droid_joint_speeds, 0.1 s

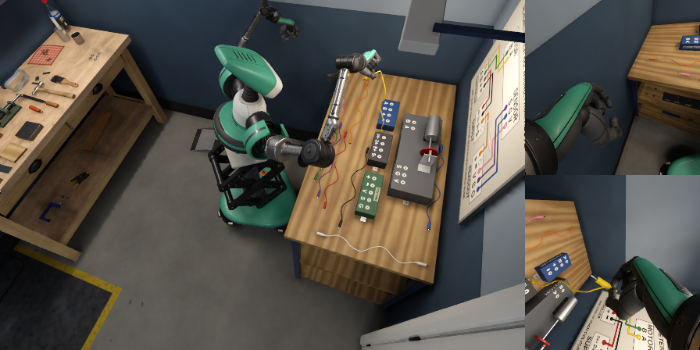R joints 151 54 -95 96 99 -70 -31, 552 -204 421, 64 -31 -70, 44 90 0, 0, tips 17 38 107, 19 52 109, 7 45 63, -10 43 56, -22 41 51. L joints 24 65 35 116 85 -103 29, 423 392 218, 0 -34 -94, -100 -8 3, 9, tips 17 -30 106, 18 -64 108, 6 -43 74, -10 -40 66, -22 -39 60. Torso joints 182. Base. Camera -97 -999 1347, 7 50 -86, 94 -33 -11

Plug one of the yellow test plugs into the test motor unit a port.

[-0.20, -0.14, 0.47, 0.38, -0.23, -0.25, 0.59, 1.00, 0.009, 0.019, -0.010, 0.008, -0.017, -0.009, 0.000, 0.000, 0.000, 0.000, 0.000, 0.000, 0.000, 0.000, 0.000, -0.01, -0.01, -0.01, 0.00, -0.01, 0.01, 0.00, 0.90, 0.000, 0.000, 0.000, 0.000, 0.000, 0.000, 0.000, 0.000, 0.000, 0.000, 0.000, 0.000, 0.000, 0.000, 0.000, 0.004, 0.000, 0.000, 0.00]
